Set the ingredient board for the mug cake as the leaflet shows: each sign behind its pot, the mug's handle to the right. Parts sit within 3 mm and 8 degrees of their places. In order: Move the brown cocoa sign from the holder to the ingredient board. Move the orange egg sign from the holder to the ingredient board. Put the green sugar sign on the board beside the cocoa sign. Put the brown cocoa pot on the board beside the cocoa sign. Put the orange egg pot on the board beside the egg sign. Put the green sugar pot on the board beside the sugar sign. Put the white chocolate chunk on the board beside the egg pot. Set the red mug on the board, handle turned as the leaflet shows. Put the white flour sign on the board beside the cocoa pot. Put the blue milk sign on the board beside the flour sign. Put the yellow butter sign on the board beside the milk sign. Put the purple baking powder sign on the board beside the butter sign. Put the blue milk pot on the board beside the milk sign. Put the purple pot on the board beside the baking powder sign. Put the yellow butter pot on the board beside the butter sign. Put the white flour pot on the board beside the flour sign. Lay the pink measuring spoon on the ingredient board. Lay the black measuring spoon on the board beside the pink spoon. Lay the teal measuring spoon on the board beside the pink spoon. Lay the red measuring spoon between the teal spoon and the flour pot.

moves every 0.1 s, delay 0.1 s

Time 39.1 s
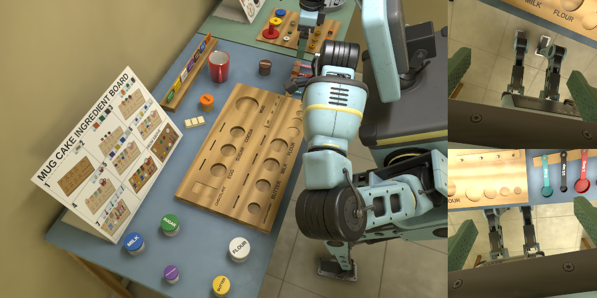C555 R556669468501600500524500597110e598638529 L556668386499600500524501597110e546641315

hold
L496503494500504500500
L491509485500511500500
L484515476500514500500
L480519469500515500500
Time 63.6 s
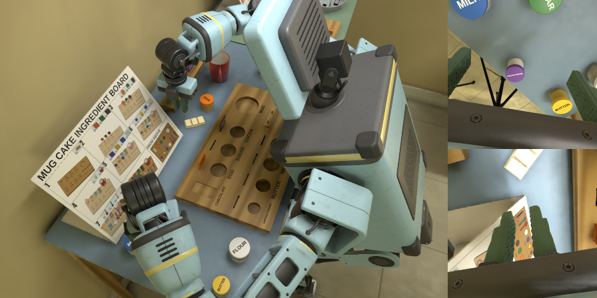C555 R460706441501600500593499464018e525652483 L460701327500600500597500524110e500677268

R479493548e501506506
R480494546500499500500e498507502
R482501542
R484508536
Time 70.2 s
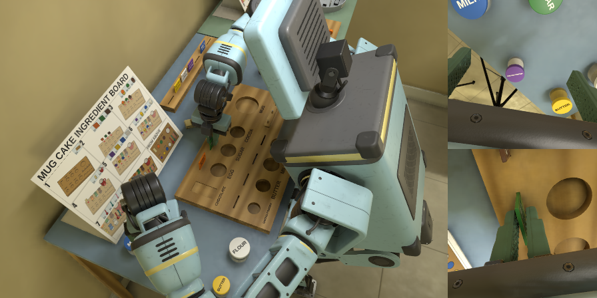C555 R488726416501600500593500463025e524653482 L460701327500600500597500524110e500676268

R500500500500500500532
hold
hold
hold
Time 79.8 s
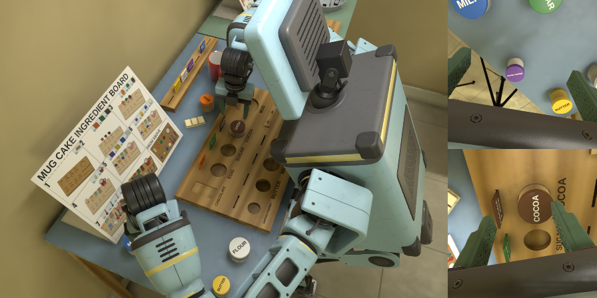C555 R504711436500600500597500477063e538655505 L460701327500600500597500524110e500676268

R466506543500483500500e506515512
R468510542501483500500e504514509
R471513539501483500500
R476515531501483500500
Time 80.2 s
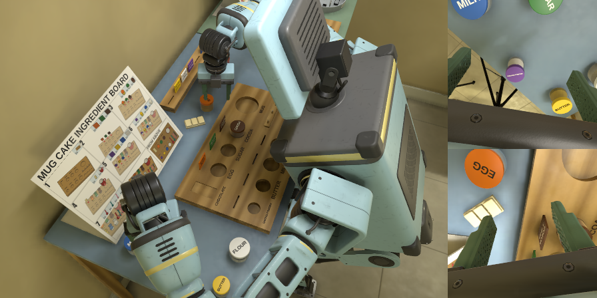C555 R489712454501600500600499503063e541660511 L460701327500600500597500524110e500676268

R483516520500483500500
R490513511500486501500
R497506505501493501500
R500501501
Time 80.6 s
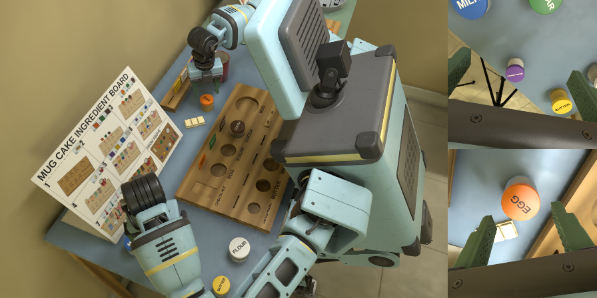C555 R481718464501600500596499529063e541666512 L460701327500600500597500524110e500677268

R500500499500500500500
hold
R500506500
R500519500
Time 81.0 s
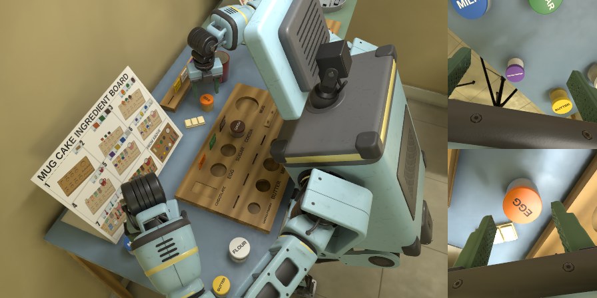C555 R481718464501600500596499529063e541666512 L460701327500600500597500524110e500677268

R500527500
R500527500
R500520500
R500509500
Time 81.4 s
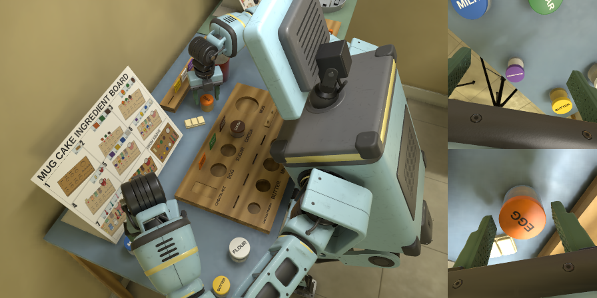C555 R481730464501600500596499529063e540672513 L460701327500600500597500524110e500677268

hold
hold
R500500500500500500460
R500500500500500500460
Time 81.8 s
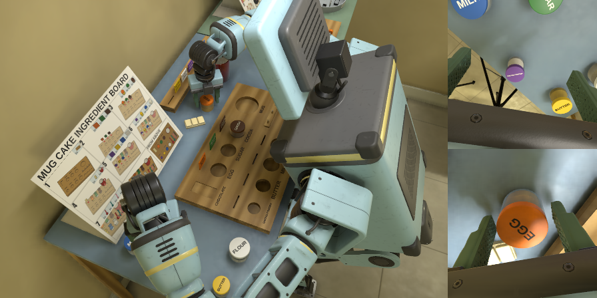C555 R481731464501600500596499529063e540672513 L460701327500600500597500524110e500677268

R500500500500500500460
R500500500500500500490
R500500500500500500490
R500500500500500500490
R500493499500503500500
R500480498500509500500e501486498 Le500500500
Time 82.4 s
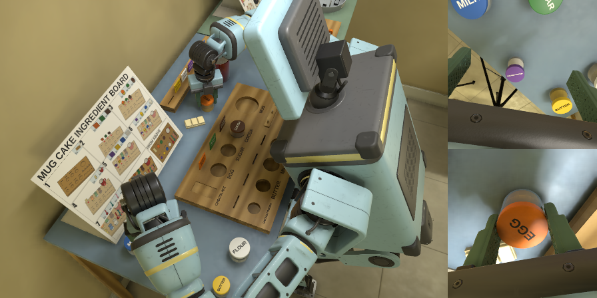C555 R481731464501600500596499528048e540672513 L460701327500600500597500524110e500677268

R501467493500514500500
R503459484500516500500
R505460472500517500500
R506470459500517500500
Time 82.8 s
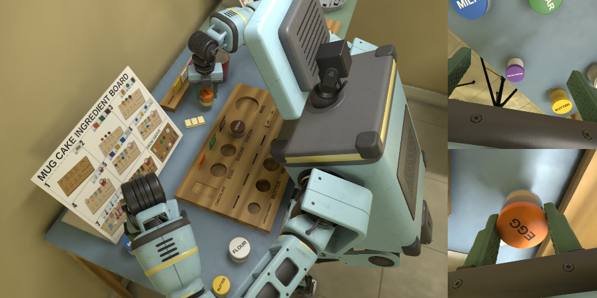C555 R482718461500600500599500510048e540665511 L460701327500600500597500524110e500677268

R507483451500517500500
R507492447500517500500e481485472
R507496446500518500500e481487470
R508497446499518500500e481490468
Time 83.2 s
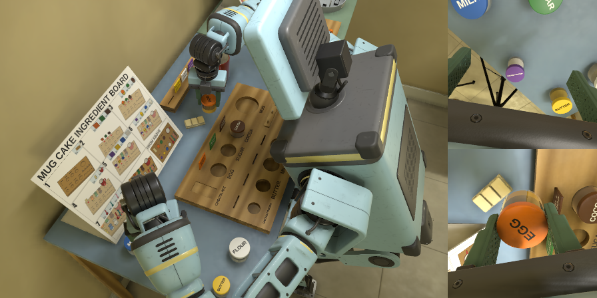C555 R485708437500600501598500481048e531656496 L460701327500600500597500524110e500677268

R508498446499517500500e482490465
R508498447500517500500e484489463
R508499447500518500500e485490460
R507502446499518500500e487492460
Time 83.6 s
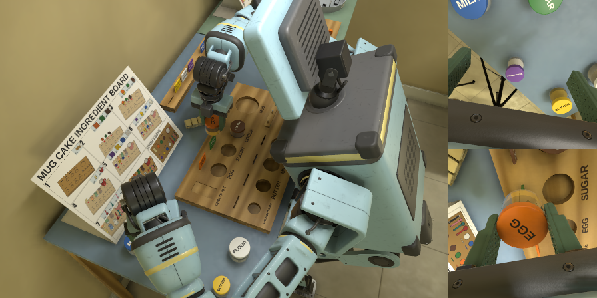C555 R489707414501600501589500455048e524651479 L460701327500600500597500524110e499677268

R507510452499517500500
R506522462500517500500
R503528475500517500500
R501526487499517500500
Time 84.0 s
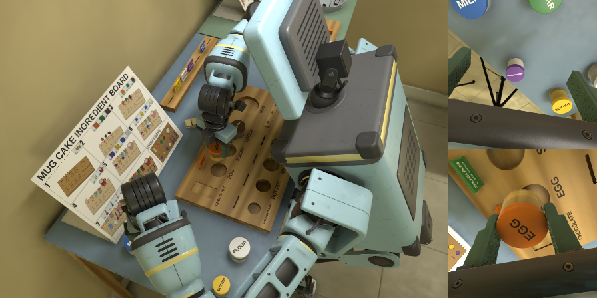C555 R493714394501600501574500433048e519652465 L460701327500600500597500524110e500677268

R501518496499514500500
R501509500500507501500
hold
R500500500500500500500
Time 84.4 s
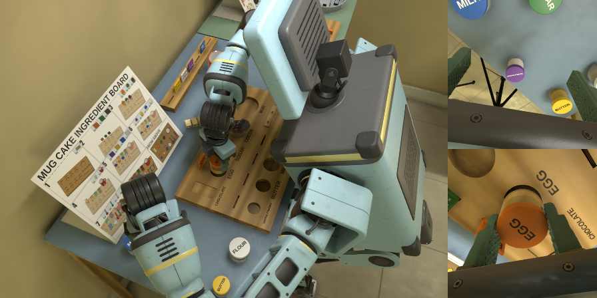C555 R493721392501600500562500422048e518654464 L460701327500600500597500524110e500677268

hold
hold
R500502500
R500504500
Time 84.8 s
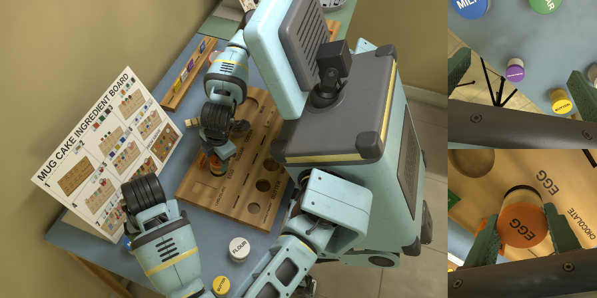C555 R493721392500600500562500422048e518654464 L460701327500600500597500524110e500677268

R500505500
R500506500
R500506500
R500505500
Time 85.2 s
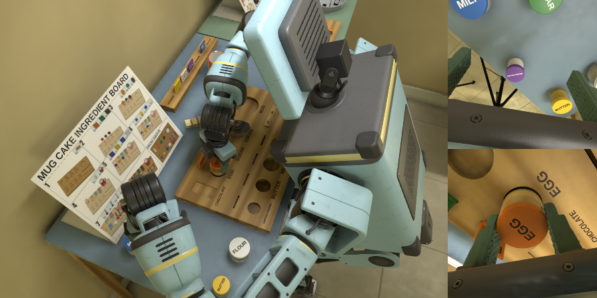C555 R493723392501600500562500422048e518655464 L460701327500600500597500524110e500677268

R500505500
R500506500
R500506500
R500505500
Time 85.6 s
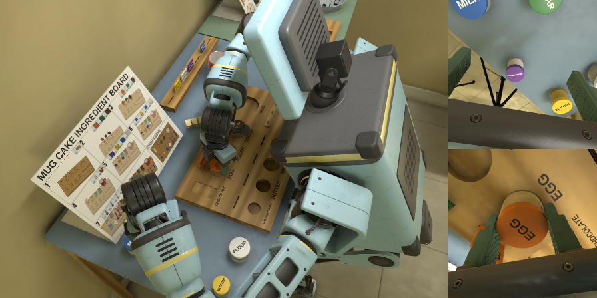C555 R493726392501600500562500422048e517657464 L460701327500600500597500524110e500677268

R500503500
hold
R500501500
hold
R500500500500500500516 L500500500500500500460
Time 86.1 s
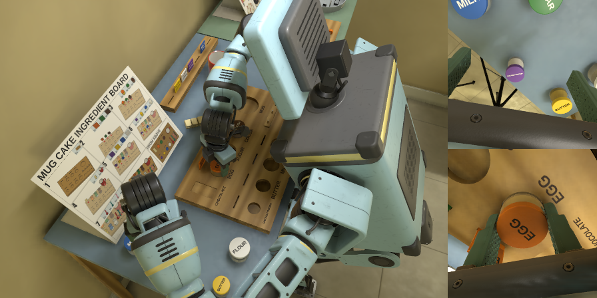C555 R493727392501600500562500422048e517657464 L460701327500600500597500524110e500677268

L500500500500500500460
R500501500 L500500500500500500460
L500500500500500500468
R500500500
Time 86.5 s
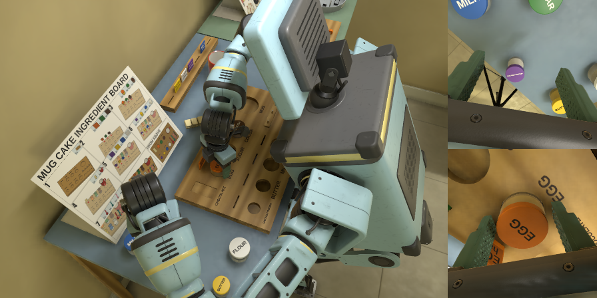C555 R493727392501600500562500422064e517657464 L460701327500600500597500524074e500677268

hold
hold
R500491500500501500500 L500506507
R500476500500503500500 L501516518
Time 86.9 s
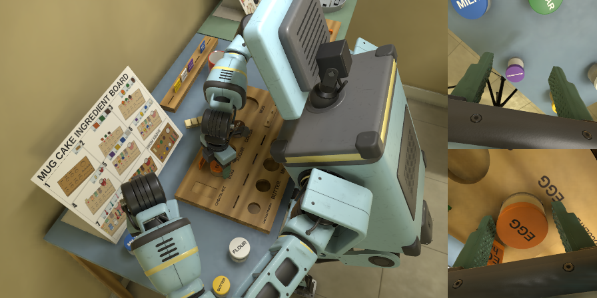C555 R493727392501600500562500422064e517657464 L460702327500600500597500524064e500677268

R503467509500510500500 L501525528
R508465523500520500500 L501530534
R513472536500525500500e520475533 L501527533501501500500
R516483545500527500500e524479541 L501521525
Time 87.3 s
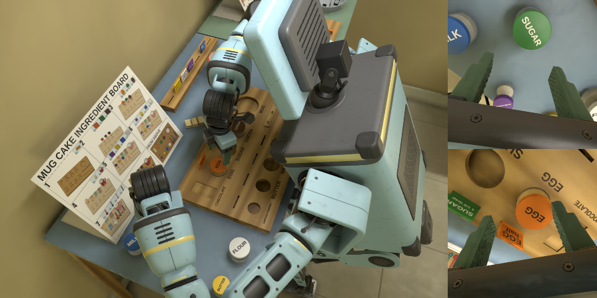C555 R496712402500600500539500408064e523647473 L460714342500600500597500524064e492679275

R518491549500528500500e526486544 L501512514
R518494551500527499500e529490545
R518496551500527499500e531495545 L500501501
R518496551500527500500e530506545 L500500500
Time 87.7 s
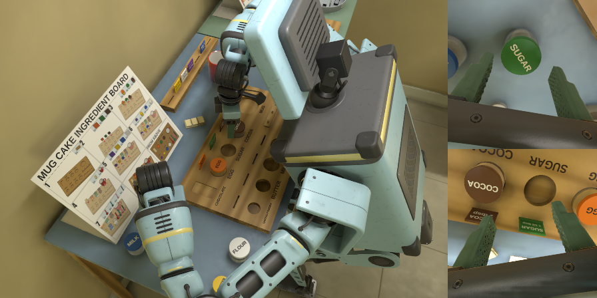C555 R503708424500600499498499400064e536642493 L460717345500600501597500523064e490680276

R517496552500527500500e533508543
R517496552500527499500e535512542
R518496552501527499500e537515539
R518496551501528499500e540514535
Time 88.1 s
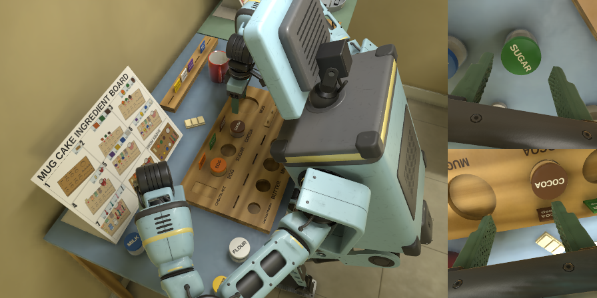C555 R511707447500600499457500410064e551647513 L460717345500600501597500523064e490680276

R517496551500528500500e541519532
R517496552500527500500e544519529
R518496552501527499500
R518495552501527499500
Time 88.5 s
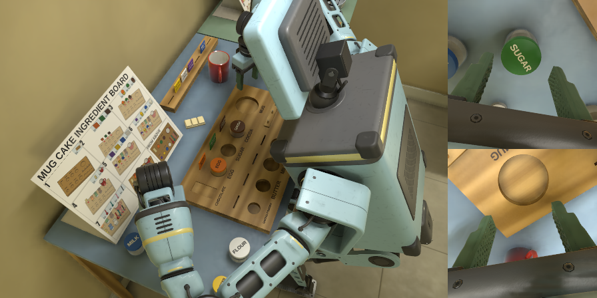C555 R517705467500600499427499432064e566653524 L460717345500600501597500523064e490680276

R517496550501527499500
R515496546500527500500
R512497538500527500500
R510498528501527499500
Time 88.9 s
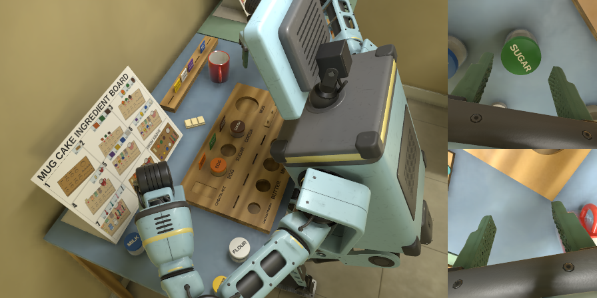C555 R524703488500600499405499468064e585660531 L460717345500600501597500523064e490680276

R506499516501520499500
hold
hold
R499499500500500500500 L500502500
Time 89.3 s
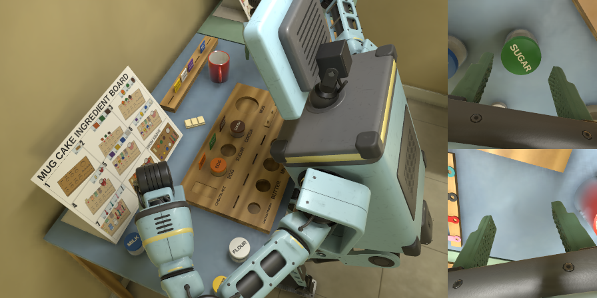C555 R526703494501600500400501490064e591662532 L460717345500600501597500523064e490680276

L499512500
R500500500 L498523501
L499525501
L500522500
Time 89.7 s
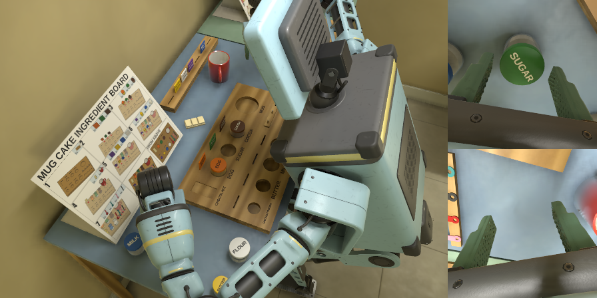C555 R526702494501600500400501490064e591662532 L460724346500600501597500523064e490682276

L500513499
hold
hold
hold
L501500500499500500460
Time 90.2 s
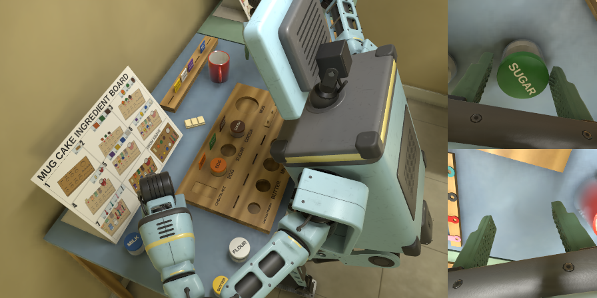C555 R526702494501600500400501490064e591662532 L460729346500600501597500523064e491684276

L501500500499500500460
L500500501500500500460
L500500500500500500490
L500500500500500500490
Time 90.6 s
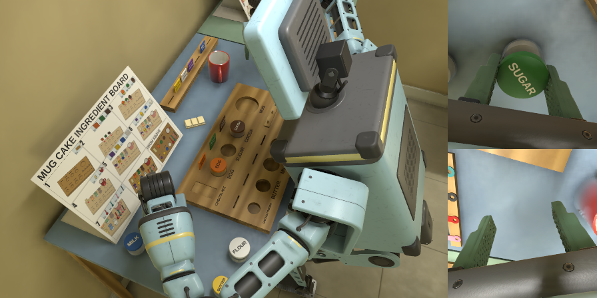C555 R526702494501600500400501490064e591662532 L460729346500600500597500523048e491684276

L500500500500500500490
L500492501500495500500
L501479502501486500500e499490501
L506469510501479500500
L514465522500476500500
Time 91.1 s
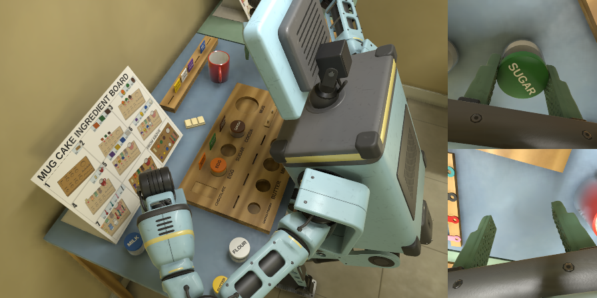C555 R526702494501600500400501490064e591662532 L460722346500600501593500537048e490682276

L522471533500475500500
L527481540500475500500
L529489544500475499500e477489536
L530493546500474499500e478487539
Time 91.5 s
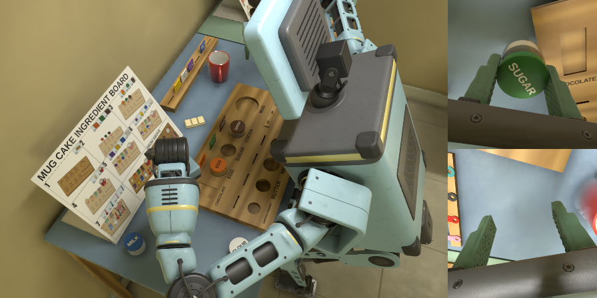C555 R526702494501600500400501490064e591662532 L470711362499600500572501569048e483677286

L530494545500474500500
L530494545500474500500
L530494545501474499500
L530493545501474499500e490484549
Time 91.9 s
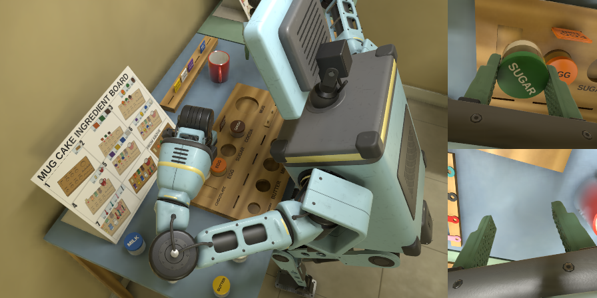C555 R526702494501600500400501490064e591662532 L484709385499600500535500594048e471670311

L530495545500474500500e494481552
L530499546500475500500
L527508541501475500500
L522520533501474500500
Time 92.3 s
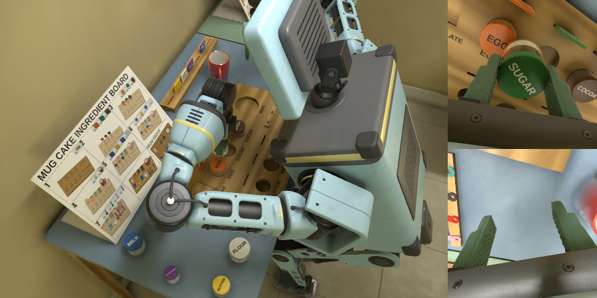C555 R526702494501600500400501490064e591662532 L496708403499600499502501600048e469665329

L514526521501474499500
L506525510500474499500
L502518502500480500500
L501508500
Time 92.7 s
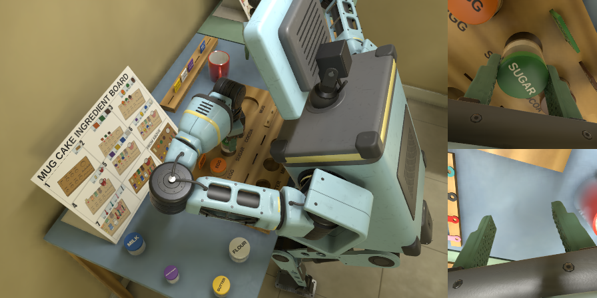C555 R526702494501600500400501490064e591662532 L501718411500600499464501593048e469667341

hold
hold
L498501500
L497503500
L498504500
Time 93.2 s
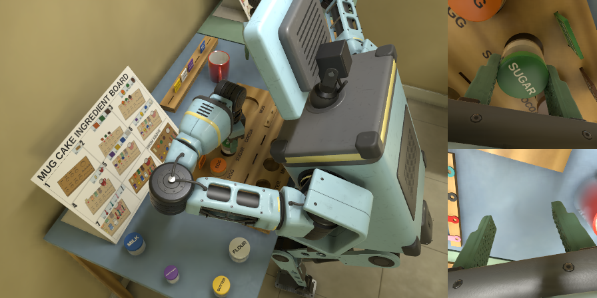C555 R526702494501600500400501490064e591662532 L500720411499600500461500592048e469668341

L499505500
L500506500
L500506500
L500505500
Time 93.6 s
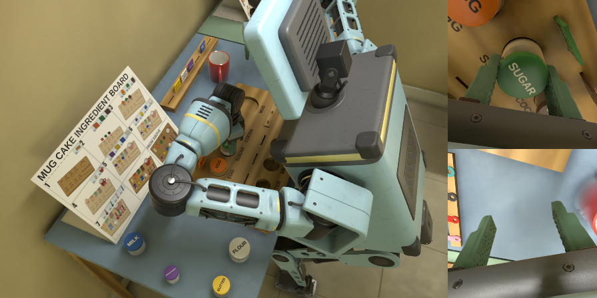C555 R526702494501600500400501490064e591662532 L500722411499600500461500592048e469669341

L500505500
L500506500
L500506500
L500504500e500497499
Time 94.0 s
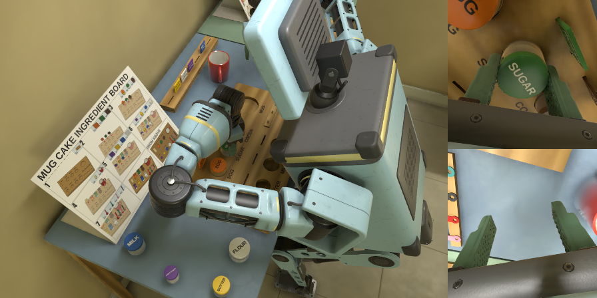C555 R526702494501600500400501490064e591662532 L500725411499600500461500592048e468671341

Le500498499
Re499504501
hold
hold
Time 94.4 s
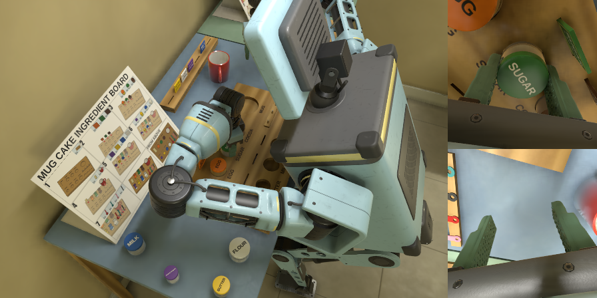C555 R526702494501600500400501490064e591663533 L500725411499600500461500592048e468671341

hold
L500500500500499500516
hold
L500500500500500500500
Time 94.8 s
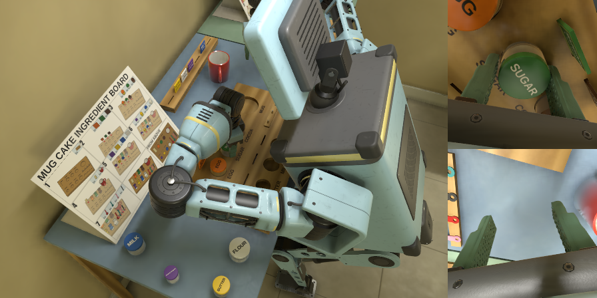C555 R526702494501600500400501490064e591663533 L500725411499600500460500592065e468671341

hold
L500494500
L500482500
L497471503500501500500
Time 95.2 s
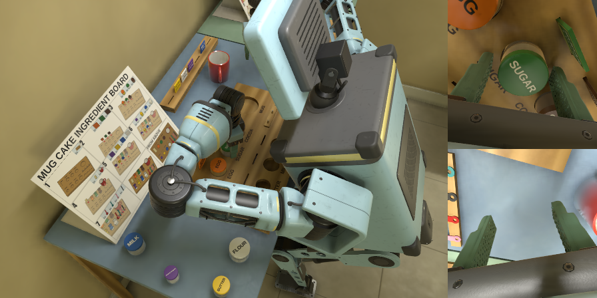C555 R526702494501600500400501490064e590663533 L500723411499600500460500592064e469670341

L493464508
L485468517500502500500
L476485528e504493517
L471501535500502500500e504500523
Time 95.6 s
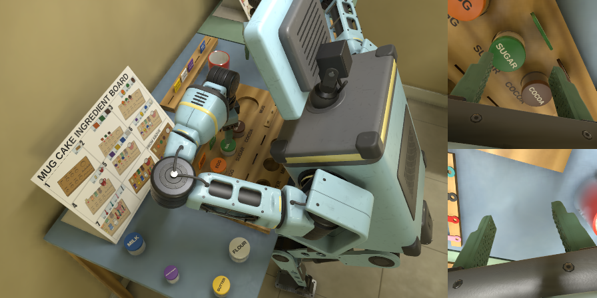C555 R526702494501600500400501490064e590663533 L495709416499600500462500593064e470664343

L469511536
L469516536500502501500
L469519536
L471519534501502501500
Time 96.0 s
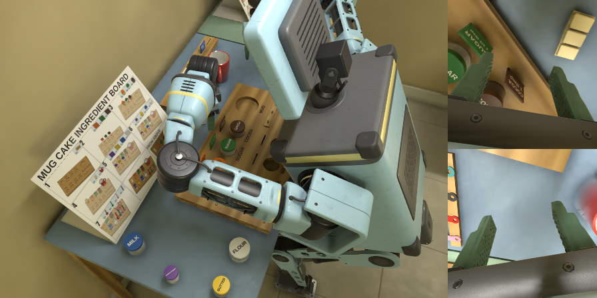C555 R526702494501600500400501490064e590663533 L479715434500600499465501594064e472667358

L474519529
L480519523501502500500
L487518515
L493514508500501501500
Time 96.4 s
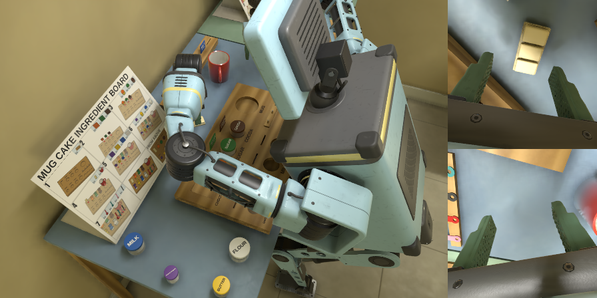C555 R526702494501600500400501490064e590663533 L471722443501600500467500594064e474672366

L497507504
Le501497502
hold
hold
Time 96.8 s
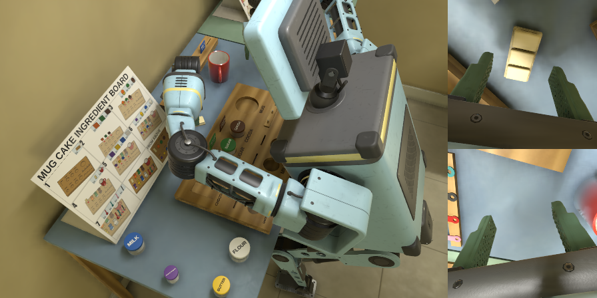C555 R526702494501600500400501490064e590663533 L470725445500600500468500595064e475673368

L500508499500500500485
L500516499
L500519500
L500516500
